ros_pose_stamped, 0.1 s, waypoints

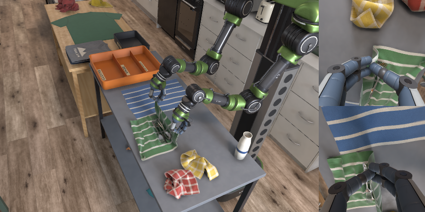R 630 -100 137, 0 0 -100, -100 8 0, 0, tips 0 -3 142, 12 3 144, -12 5 144. L 627 156 120, 0 0 -100, 99 11 0, 0, tips 0 4 141, 12 -8 145, -12 -8 144. Base. Camera 1150 924 1083, -35 -67 -65, -90 42 5
right_pose: {position: {x: 0.6299, y: -0.0997, z: 0.1368}, orientation: {x: 0.677, y: -0.736, z: -0.001, w: 0.000}}
right_gripper: {position: 0.0000}
right_thumb: {thumb_x: 0.0000, thumb_y: -0.0032, thumb_z: 0.1419}
right_index: {index_x: 0.0115, index_y: 0.0028, index_z: 0.1443}
right_middle: {middle_x: -0.0115, middle_y: 0.0050, middle_z: 0.1442}
left_pose: {position: {x: 0.6269, y: 0.1557, z: 0.1204}, orientation: {x: 0.667, y: 0.745, z: 0.001, w: 0.001}}
left_gripper: {position: 0.0000}
left_thumb: {thumb_x: 0.0000, thumb_y: 0.0043, thumb_z: 0.1406}
left_index: {index_x: 0.0115, index_y: -0.0083, index_z: 0.1445}
left_middle: {middle_x: -0.0115, middle_y: -0.0076, middle_z: 0.1443}
base: {forward: 0.0000, left: 0.0000, turn_left: 0.000}

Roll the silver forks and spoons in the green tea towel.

right_pose: {position: {x: 0.6426, y: -0.0998, z: 0.1319}, orientation: {x: 0.677, y: -0.736, z: -0.002, w: -0.001}}
right_thumb: {thumb_x: 0.0000, thumb_y: 0.0140, thumb_z: 0.1314}
right_index: {index_x: 0.0115, index_y: -0.0115, index_z: 0.1366}
right_middle: {middle_x: -0.0115, middle_y: -0.0095, middle_z: 0.1366}
left_pose: {position: {x: 0.6380, y: 0.1558, z: 0.1160}, orientation: {x: 0.665, y: 0.747, z: 0.000, w: 0.000}}
left_thumb: {thumb_x: 0.0000, thumb_y: -0.0105, thumb_z: 0.1326}
left_index: {index_x: 0.0115, index_y: 0.0066, index_z: 0.1374}
left_middle: {middle_x: -0.0115, middle_y: 0.0072, middle_z: 0.1372}
base: {forward: 0.0000, left: -0.0001, turn_left: 0.001}
